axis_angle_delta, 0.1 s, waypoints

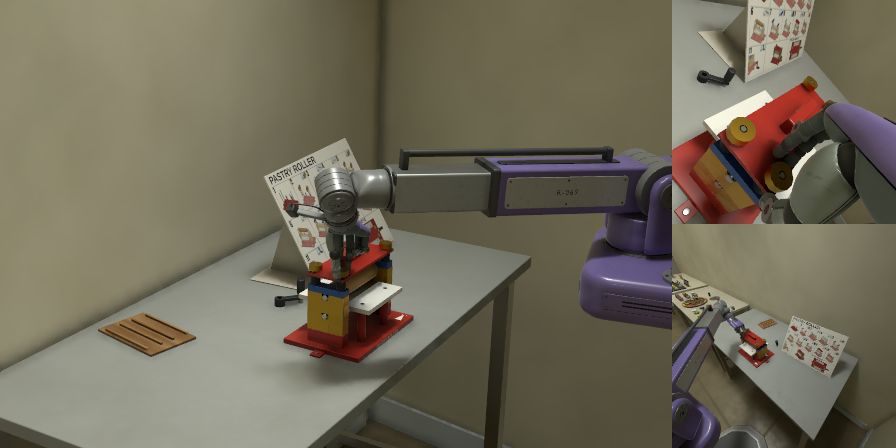R 609 262 1041, 0 0 -100, 9 -100 0, 37, tips 14 21 122, 24 73 123, 7 73 123, -8 32 78, -18 32 70. Base. Camera -27 2099 1800, 31 -89 -32, -94 -34 1

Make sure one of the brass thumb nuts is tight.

position: 0.0 0.0 0.9; thumb: 0.1 0.1 0.0; index: 0.0 0.0 0.0; middle: 0.0 0.0 0.0; ring: 0.0 -0.1 -0.1; little: 0.0 0.1 0.0
base: 0.0 0.0 0.0
